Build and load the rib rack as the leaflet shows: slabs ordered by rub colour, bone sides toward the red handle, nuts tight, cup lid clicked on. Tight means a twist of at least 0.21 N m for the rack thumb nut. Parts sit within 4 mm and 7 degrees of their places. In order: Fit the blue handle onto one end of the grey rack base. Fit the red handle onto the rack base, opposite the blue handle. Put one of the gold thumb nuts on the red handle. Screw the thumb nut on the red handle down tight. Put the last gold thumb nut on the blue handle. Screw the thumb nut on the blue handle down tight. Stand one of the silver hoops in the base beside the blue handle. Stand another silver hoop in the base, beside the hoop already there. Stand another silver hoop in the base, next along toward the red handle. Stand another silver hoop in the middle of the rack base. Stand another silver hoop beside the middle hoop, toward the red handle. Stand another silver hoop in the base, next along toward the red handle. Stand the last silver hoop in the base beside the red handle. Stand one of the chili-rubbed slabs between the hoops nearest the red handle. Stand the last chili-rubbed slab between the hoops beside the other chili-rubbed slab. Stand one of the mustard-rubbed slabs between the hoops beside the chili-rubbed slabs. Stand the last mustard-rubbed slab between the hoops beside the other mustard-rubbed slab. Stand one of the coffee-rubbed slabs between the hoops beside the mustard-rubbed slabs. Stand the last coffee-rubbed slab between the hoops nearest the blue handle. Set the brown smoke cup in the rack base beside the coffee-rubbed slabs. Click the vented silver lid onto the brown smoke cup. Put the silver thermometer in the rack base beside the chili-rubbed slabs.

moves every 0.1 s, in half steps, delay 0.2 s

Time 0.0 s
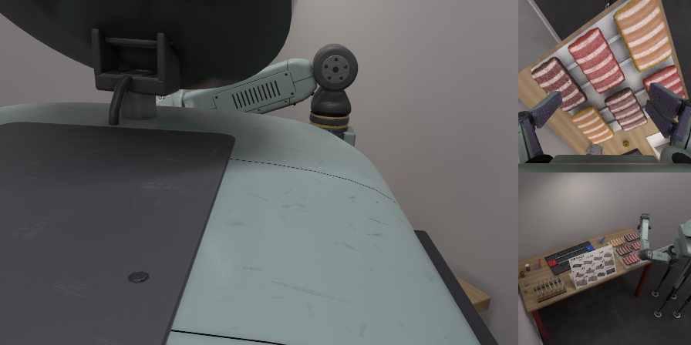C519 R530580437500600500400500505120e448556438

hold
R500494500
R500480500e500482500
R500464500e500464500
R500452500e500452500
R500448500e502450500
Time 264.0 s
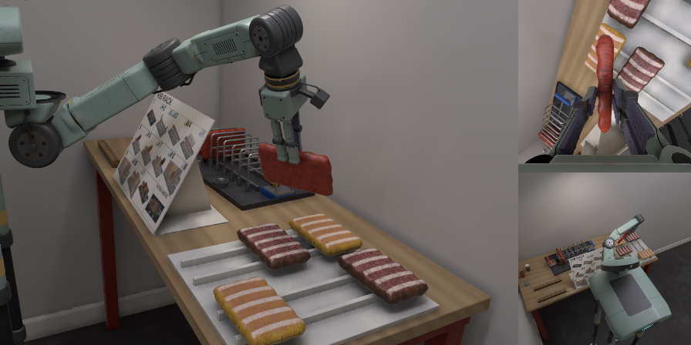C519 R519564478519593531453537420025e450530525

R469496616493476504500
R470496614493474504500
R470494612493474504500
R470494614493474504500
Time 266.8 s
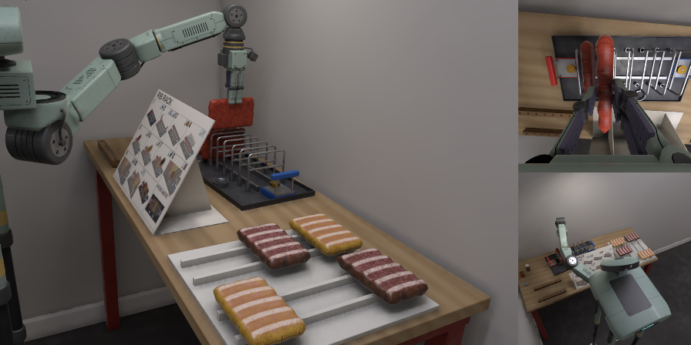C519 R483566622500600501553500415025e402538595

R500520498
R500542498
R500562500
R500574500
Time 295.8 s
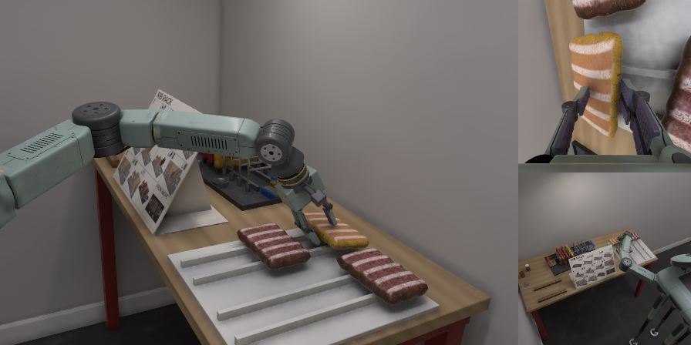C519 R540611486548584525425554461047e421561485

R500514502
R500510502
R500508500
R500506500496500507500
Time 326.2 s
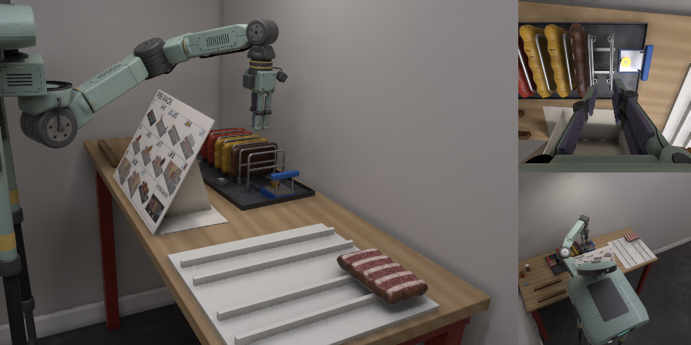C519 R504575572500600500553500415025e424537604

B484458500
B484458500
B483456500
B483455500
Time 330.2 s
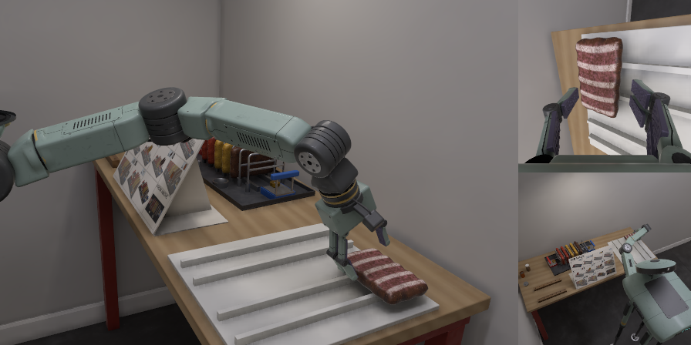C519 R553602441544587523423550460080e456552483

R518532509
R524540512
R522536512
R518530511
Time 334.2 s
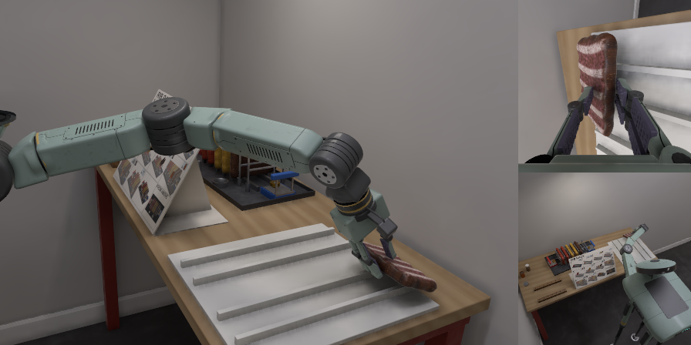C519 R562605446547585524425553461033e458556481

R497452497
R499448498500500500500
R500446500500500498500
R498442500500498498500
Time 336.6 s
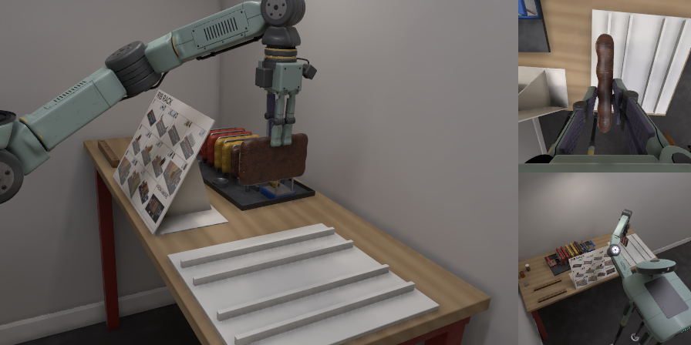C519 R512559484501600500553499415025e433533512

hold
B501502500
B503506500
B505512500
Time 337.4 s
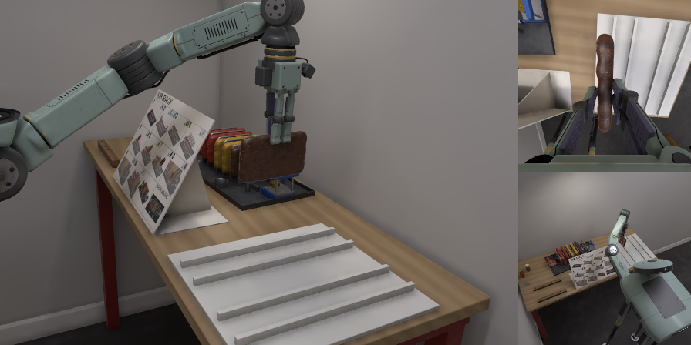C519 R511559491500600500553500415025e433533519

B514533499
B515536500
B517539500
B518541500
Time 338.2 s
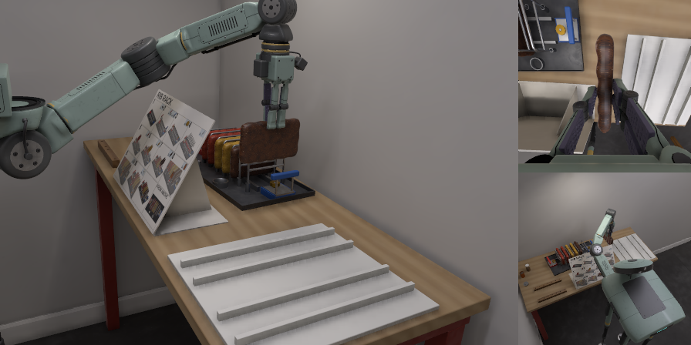C519 R510559524500600500552500415025e432533552

B519545500
B519544499
B519542499
B518540500
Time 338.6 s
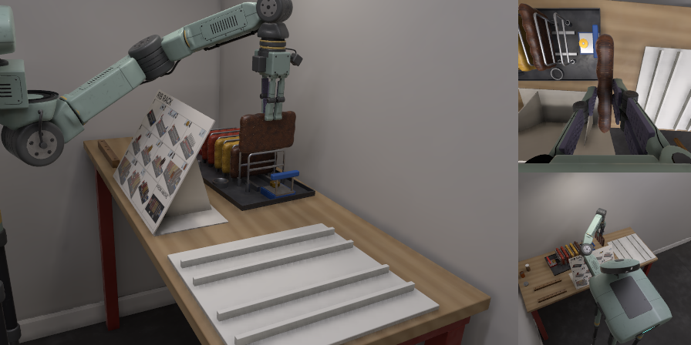C519 R509559544500600500552500415025e431533573

B517538500
B515536500
B514533499
B512529499
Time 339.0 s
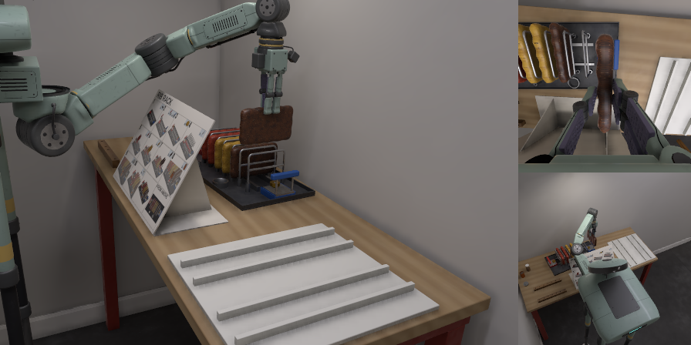C519 R509559562500600500552500415025e430533591

B511524500
B509521500
B507516500
B505512500
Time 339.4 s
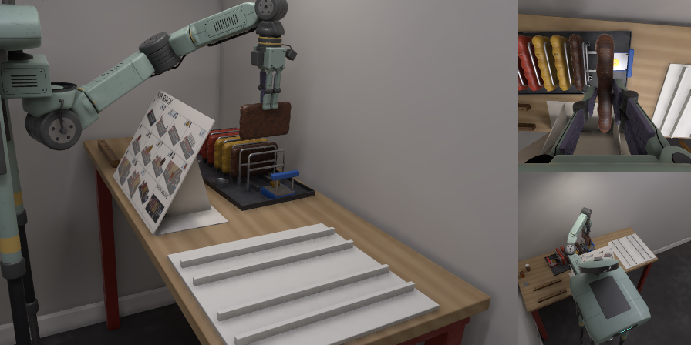C519 R509559574500600500552500415025e430533602

B503507500
hold
hold
hold
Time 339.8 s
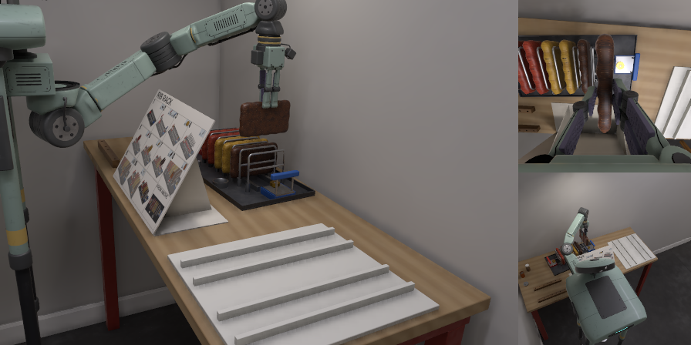C519 R508559577500600500552500415025e430533606

R499508504
R499524512
R498532516500498500500
R499530514500498502500
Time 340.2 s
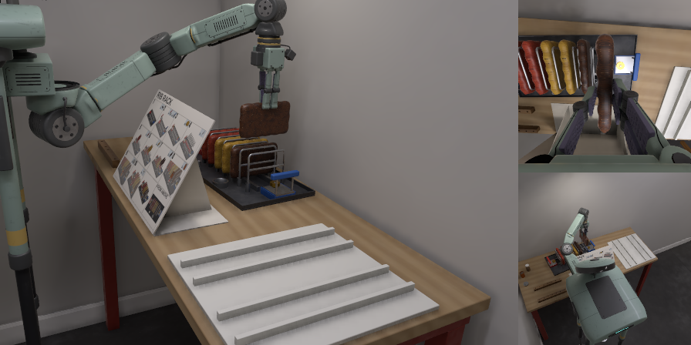C519 R508561578501600500552500415025e429534608

R498518510
hold
hold
hold
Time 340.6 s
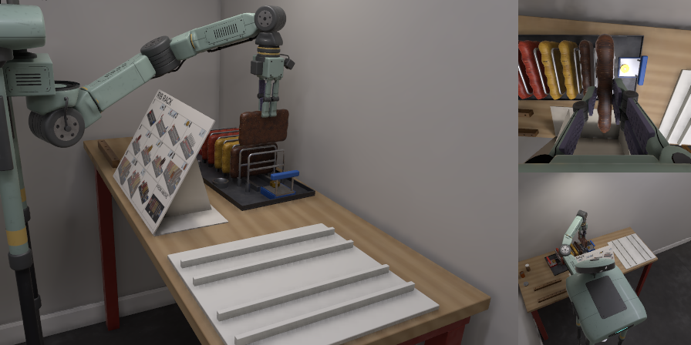C519 R508566580500600500553500415025e429536610

hold
Re495488497
Re487474493
R500496500e483464487
Re483464485
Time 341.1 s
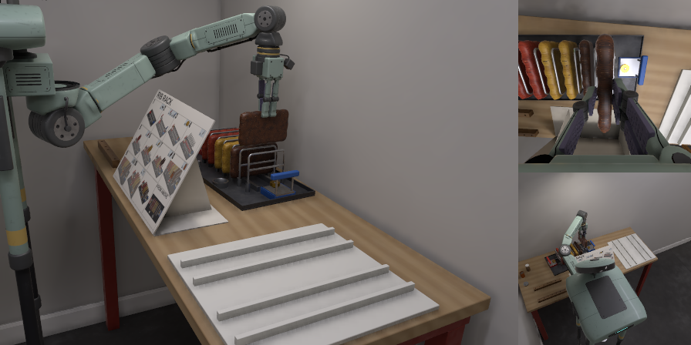C519 R508566580500600500553500415025e428533610

hold
hold
hold
R500508502
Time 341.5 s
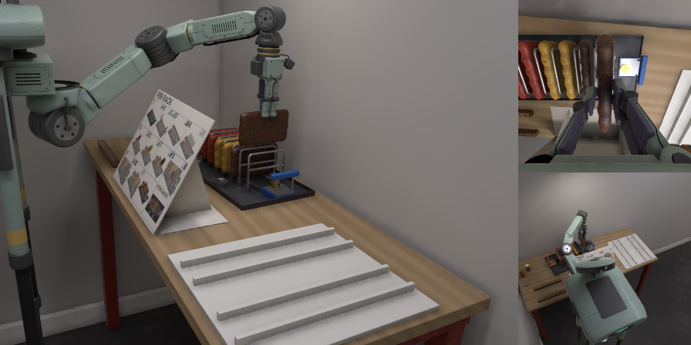C519 R508566580500600500553500415025e426529608

R500528502
R500552502
R500568502
R500576500
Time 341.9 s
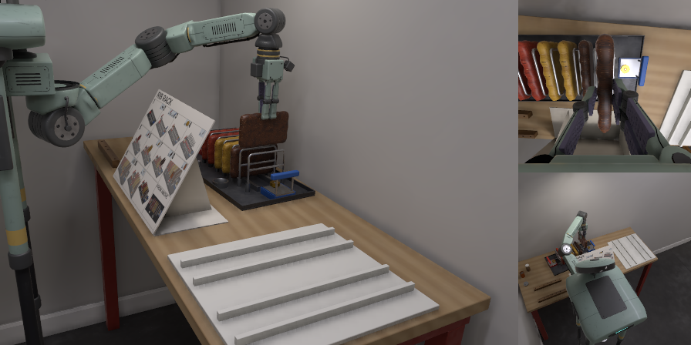C519 R508572581500600500553500415025e425531610

R500572500
R500560500
R498540500
R498522500
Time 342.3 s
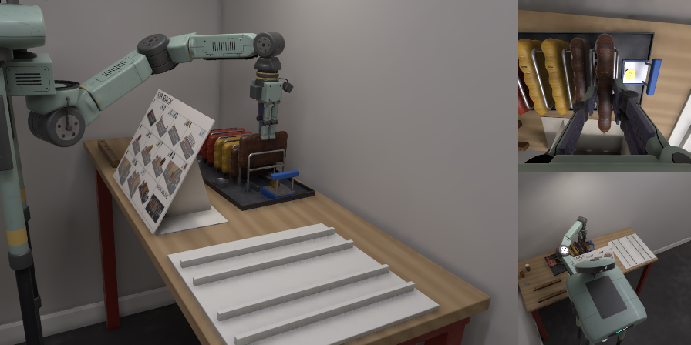C519 R508587581500600500553500415025e425537615

hold
R500498500
hold
hold
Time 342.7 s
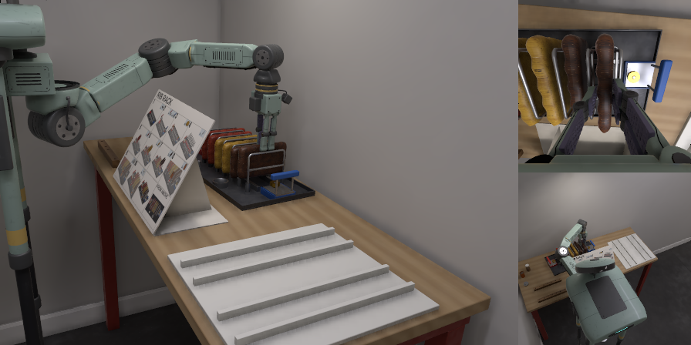C519 R508591581500600500553500415025e425538616

R500500500500500500510
hold
R498498500
hold
hold
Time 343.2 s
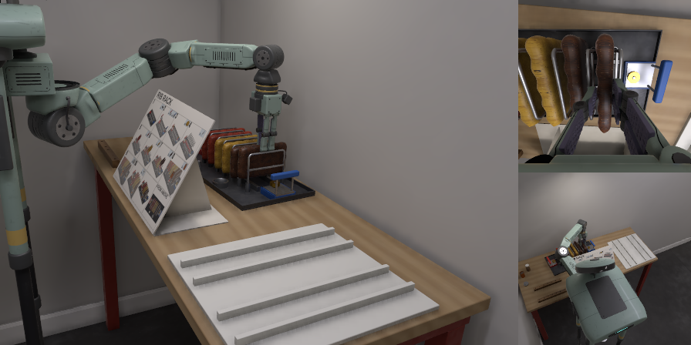C519 R508592581500600500553500415025e425538616

hold
hold
R500500500500500500495
hold
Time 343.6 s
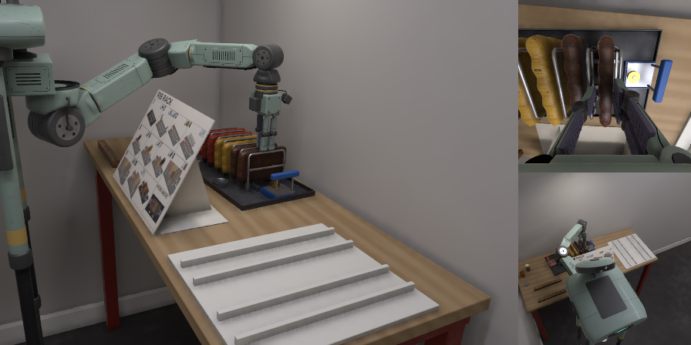C519 R508591581500600500553500415033e425538616

hold
hold
hold
hold
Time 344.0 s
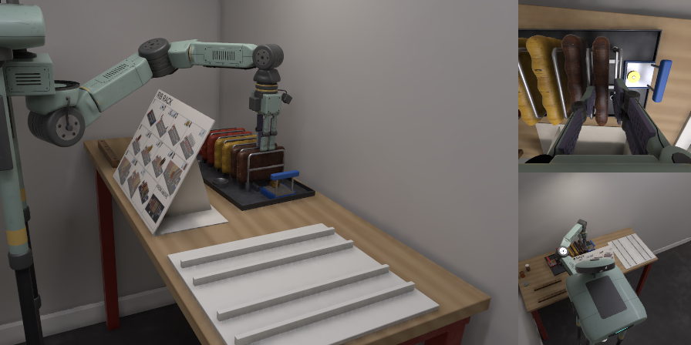C519 R508591581500600500553500415025e425538616

hold
hold
hold
hold
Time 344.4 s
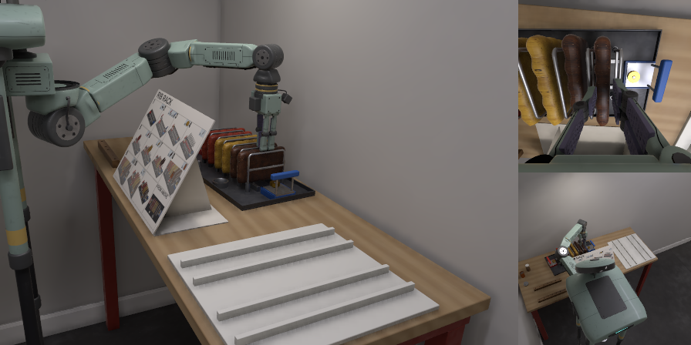C519 R508591581500600500553500415025e425538616

hold
hold
hold
hold
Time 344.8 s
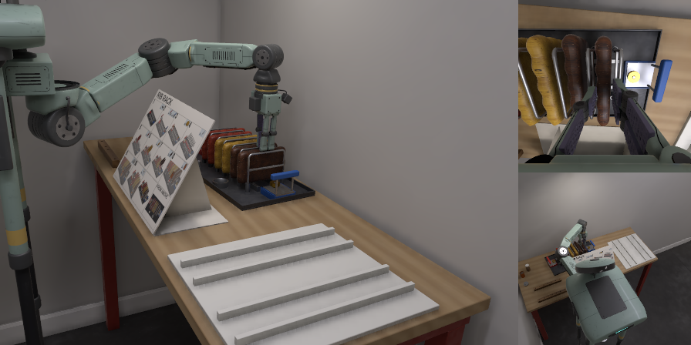C519 R508591581500600500553500415025e425538616

hold
R499486504500498500503
R497458512500496498500
R488442532500492498504
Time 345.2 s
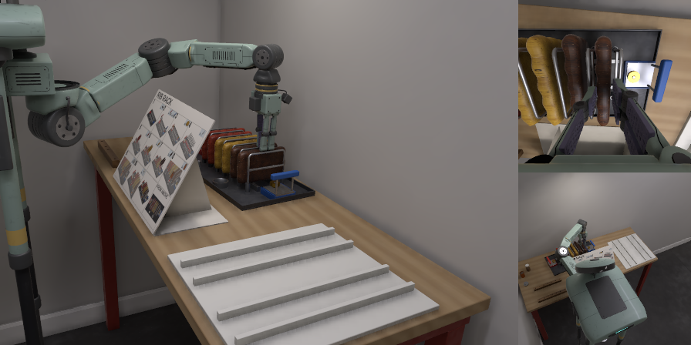C519 R508590581500600500553500415026e425538616

R476450564502488499500
R467474591502484499500
R465498600500486498500
R462510604500488498504
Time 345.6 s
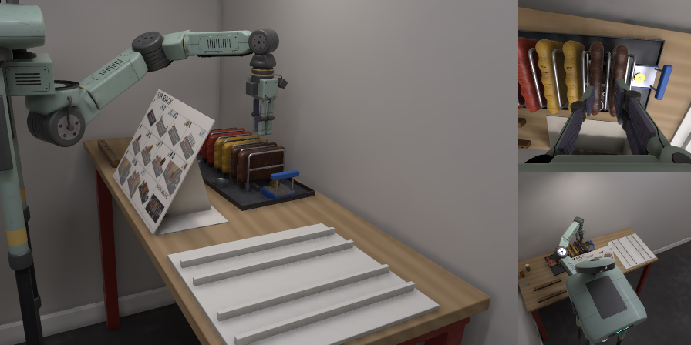C519 R503581596502600501561500421030e418533619

R462514602502488499500
R463514600502488499503
R462516602502488499500
R460516601502488500500
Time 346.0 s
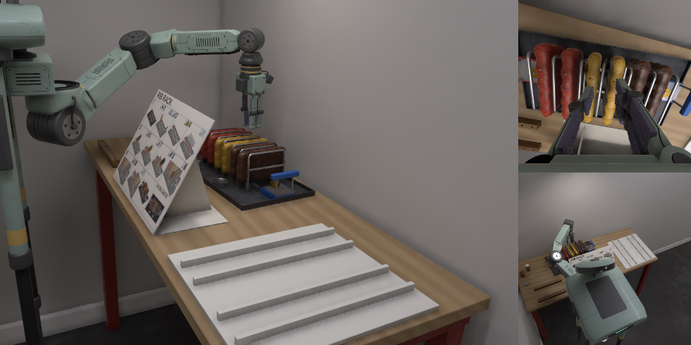C519 R496583615503600502567500426036e405534628

R458516601502488500500
R455516598502488499504
R451516599502488499500
R447514596502488499503
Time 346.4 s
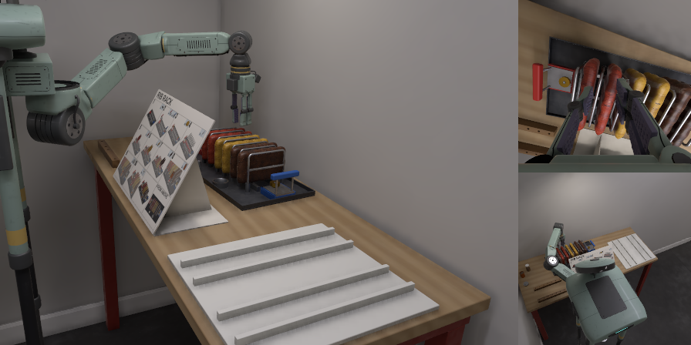C519 R486587639504600504574500433040e395536633

R444514593502488499500
R440516592502488499500
R439516590502488499500
R438516585502488499504
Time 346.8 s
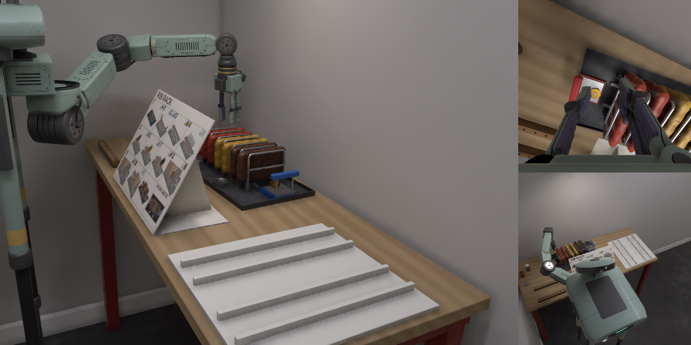C519 R475590656504600505579500439042e384539638

R432516584502488499500
R430514584502490499503
R428514581502488500500
R425514578502488500500
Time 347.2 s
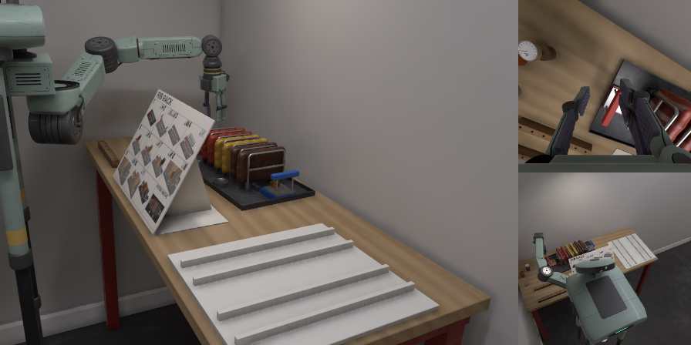C519 R461593674505600507584499445049e373541640

R424514574502488499500
R421516577502488499504
R424516576502488499500
R423516576504488501503
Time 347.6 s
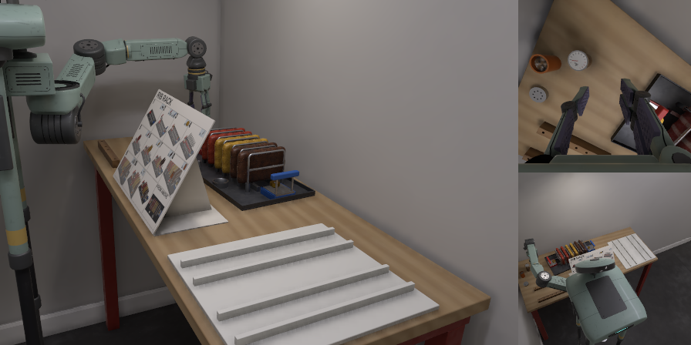C519 R444596691505599509588499453052e363544641

R422516575504488501500
R432522568502490499500
R451534550502494499500
R470534528502496500500
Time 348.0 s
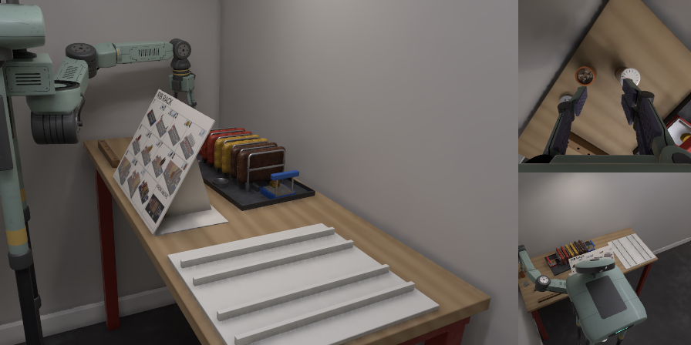C519 R429600706505599511592500461055e357548642

R489520512
hold
hold
hold
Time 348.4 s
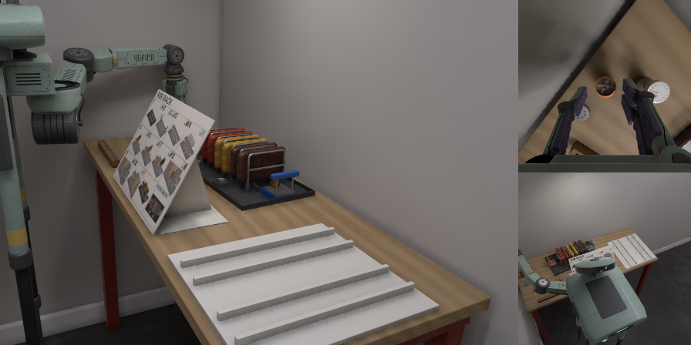C519 R425605710505599511593500462055e355550643

R500508500
R502526500
R501544502
R503550505
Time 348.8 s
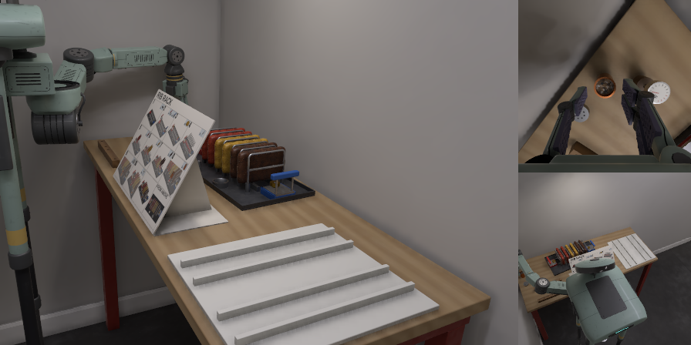C519 R425607710505599512593500462055e355551643

R501540504500500500460
R501518502500500500460
R500504500500500500460
R500498500500500500460
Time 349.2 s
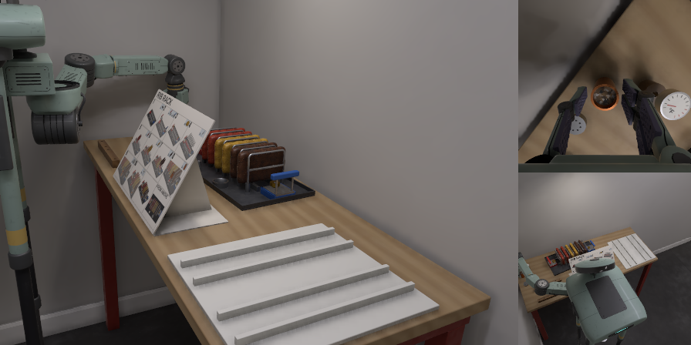C519 R425615711504599511593500462048e355555644

R500498500500500500460
R500500500500500500490
R500500500500500500490
R500500500500500500490
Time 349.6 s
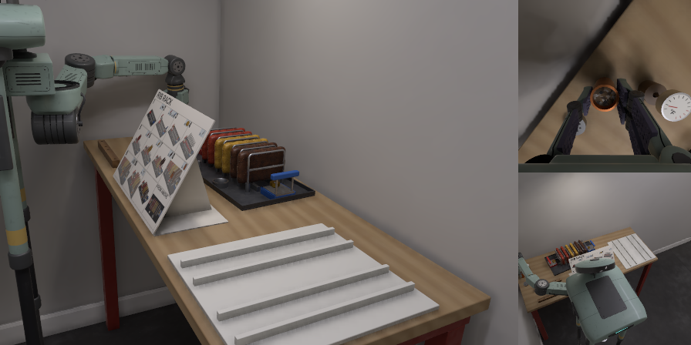C519 R425615711504599511593500462037e355555644

hold
hold
hold
hold
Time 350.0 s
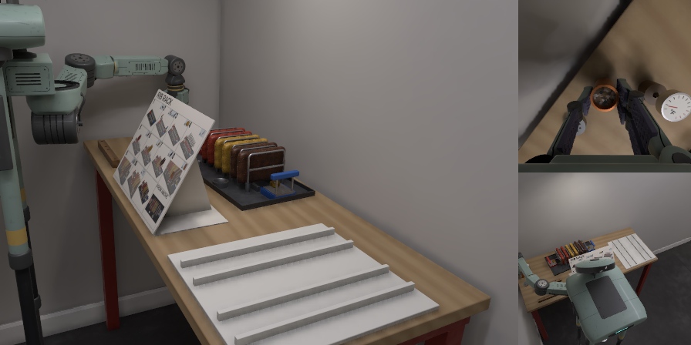C519 R425615711504599511593500462036e355555644

R502468492500504500500
R503440478500508500500
R507434446500512500500
R511452416500514500500
R513476398500514500500e454484485
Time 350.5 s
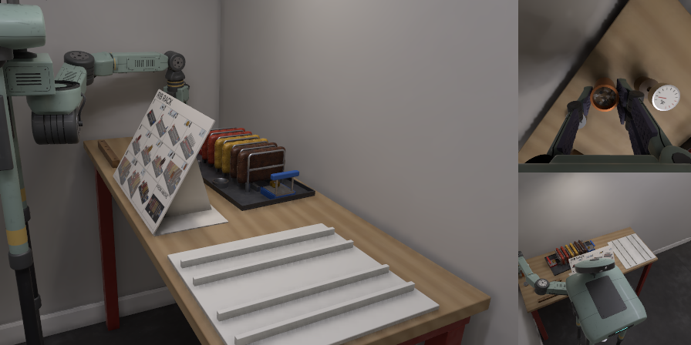C519 R426605706505599511590500457036e353549642

R512490394498514500500e455502489
R515498390498514500500e463504491
R515500390498512501500e471500491
R515502390498512501500e480516499
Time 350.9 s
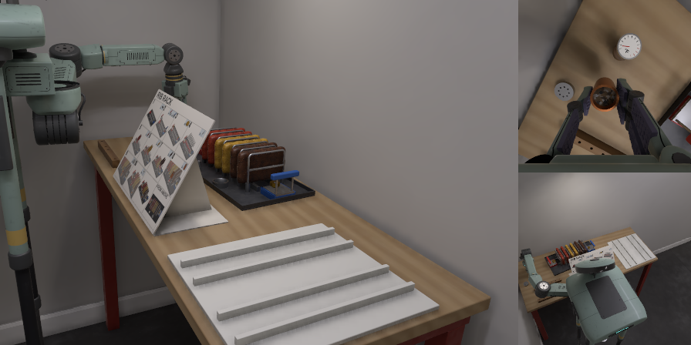C519 R429602686506599512586501449036e343547639

R518502387496512499500e485520502
R523502390498512500500
R525500389498514500500
R531500392498514500500
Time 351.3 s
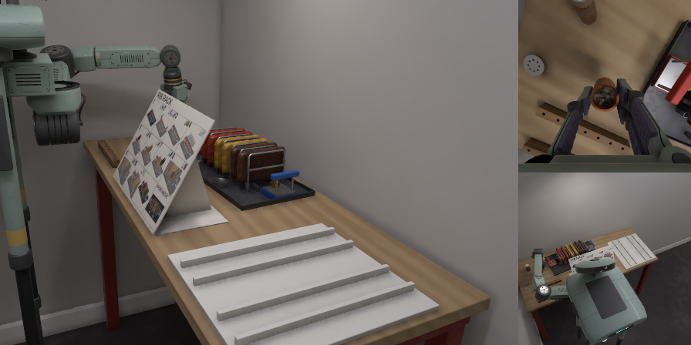C519 R432602663507599511581500442036e340548638

R535500393498512500500
R539502392498512501500e539508516
R542500395498514500500e554526524
R547502400498514500500
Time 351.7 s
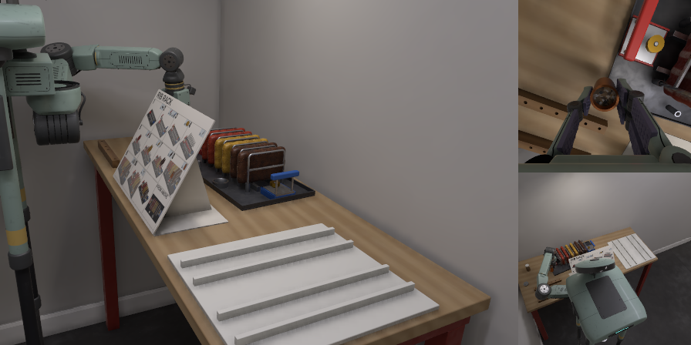C519 R439602641508599510576501435036e345547639

R552500399498514500500
R553500402500512500500
R557500405500512500500e587490505
R560500408498512500500e601518509
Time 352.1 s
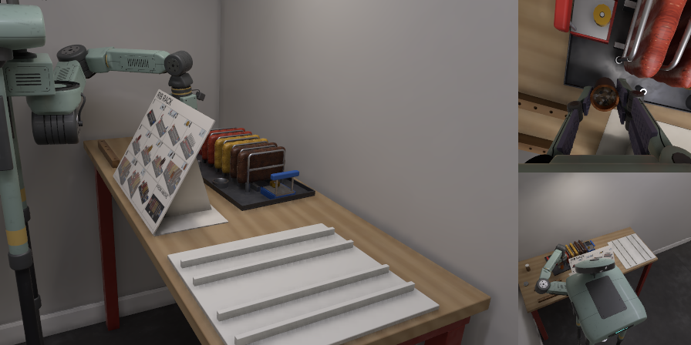C519 R449602619509599509569500427036e360546642

R564502407498514500500e608522504
R564502407498514500500e607504492
R562500408500512498500e600488479
R561500410500512498500
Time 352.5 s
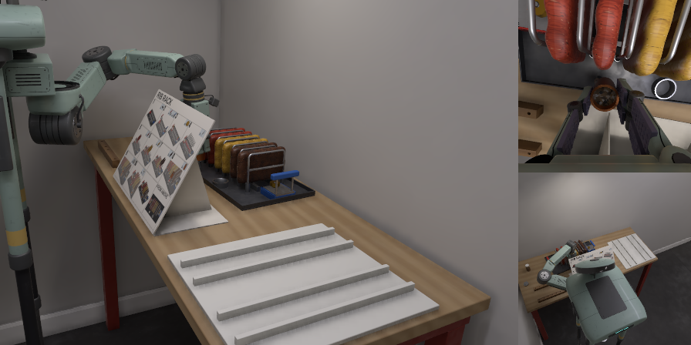C519 R463603597509599507561500420036e382548642

R560504414500512498500
R548516432498510500500
R532528454498506500500
R516524477
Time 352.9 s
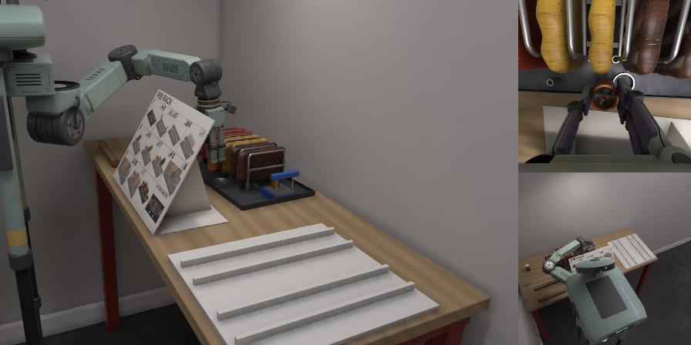C519 R475604579510599507554501416036e402546635

hold
hold
hold
hold
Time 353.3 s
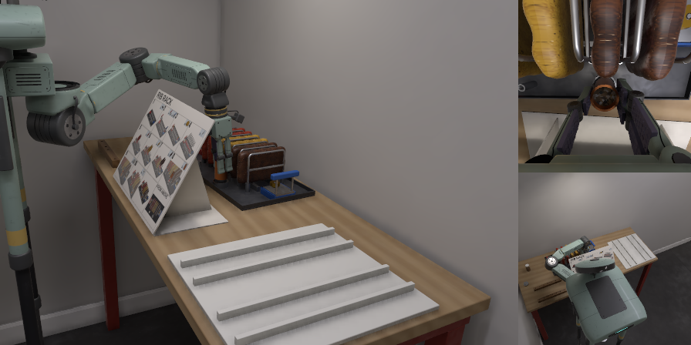C519 R477607576510599506553500415036e405547634

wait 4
R500502500
R500506500
R500510500
R500510500
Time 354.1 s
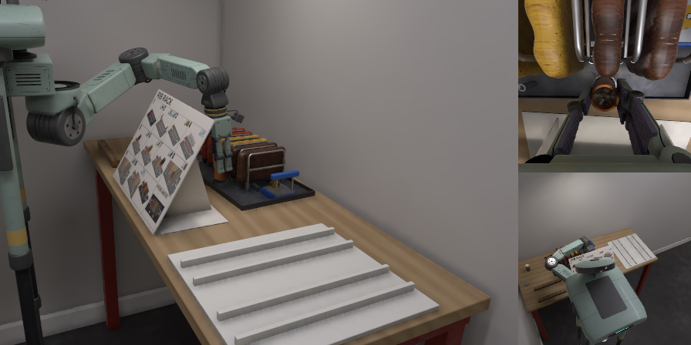C519 R477608576510599506553500415036e405547634

R500510500
R500510500
R500512500
R500512500
